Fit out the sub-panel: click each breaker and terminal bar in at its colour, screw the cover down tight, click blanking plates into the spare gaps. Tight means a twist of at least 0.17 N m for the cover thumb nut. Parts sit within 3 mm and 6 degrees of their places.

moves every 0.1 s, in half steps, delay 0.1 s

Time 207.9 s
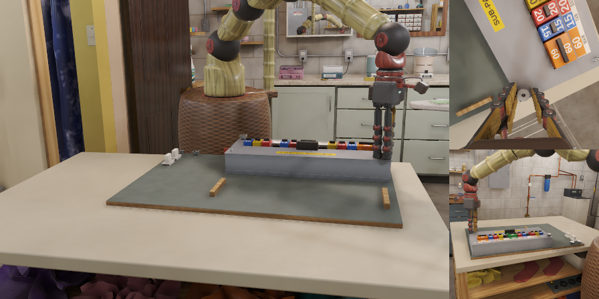C515 R599580543499600501555500583029e547468626

R497496503500372500500
R496496501500372500500
R496496501500372500500
R496494501500372500500
R497496503501372502500
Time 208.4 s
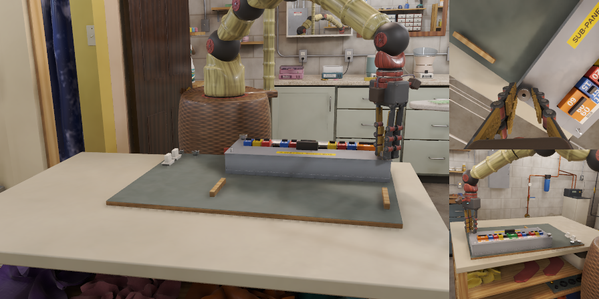C515 R598580543500600500441500581029e547467626

R498496501500372500500
R498496501500372500500
R498494501500372500500
R497496503498372501500
R497496503500372500500
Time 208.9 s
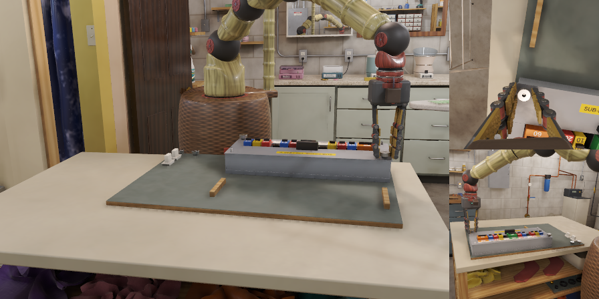C515 R598580543499600500401499484029e547468626

R497496503500372500500
R498496501500372500500
R498496501498372501500
R500496503498372501500
R498496504500372500500
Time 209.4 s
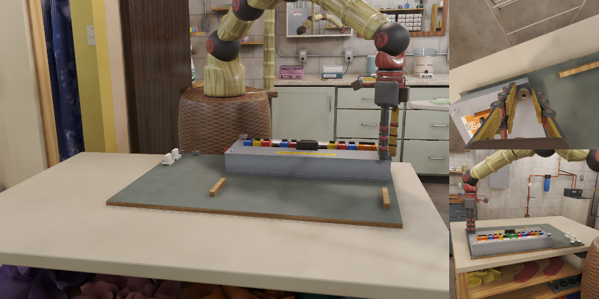C515 R599580542499600500470500405029e547468626

R498496504500372500500
R497496503500372500500
R497496503498372501500
R498496504498372501500
R498494504500372500500
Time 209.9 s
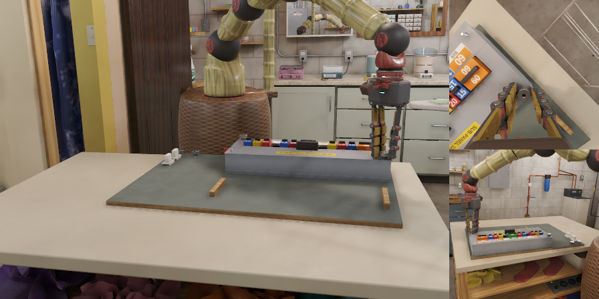C515 R599580543499600500572500430029e547468626

R498494504500372500500
R497496503500372500500
R497496503500378500489
R497496503500416500500
R497496503500458500500
